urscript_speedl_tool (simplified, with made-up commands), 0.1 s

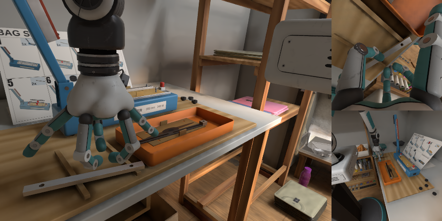R -98 204 312, 0 100 0, 44 0 -90, 28, tips 0 -22 133, 112 -36 130, 13 18 133, -13 18 133, -113 -37 129. Base. Camera 264, 2 33 94, 100 -6 0

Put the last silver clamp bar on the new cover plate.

speedl(in_tool([0.000, 0.003, 0.027, 0.00, 0.00, 0.00]), a=5)
rq_move(208)
set_thumb([0.000, 0.000, 0.000])
set_index([0.000, 0.000, 0.000])
set_middle([0.000, 0.000, 0.000])
set_ring([0.000, 0.000, 0.000])
set_little([0.000, 0.000, 0.000])
set_base([0.000, 0.000, 0.00])
